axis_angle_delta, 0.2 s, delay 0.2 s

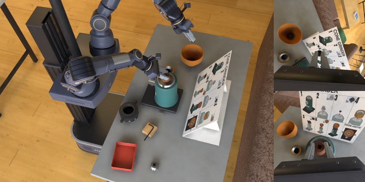R 492 -40 239, 63 23 -74, 35 -94 0, 30. L 586 141 335, 57 -6 -82, 68 -53 51, 9. Base. Camera 714 -918 1503, -22 50 -84, 96 28 -9

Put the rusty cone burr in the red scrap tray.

right position: 0.5 -3.1 2.2; rotation: 0.05 -0.02 -1.00 4.0; gripper: 0.0
left position: 0.0 0.0 0.0; gripper: 0.0
base: 0.0 0.0 0.0
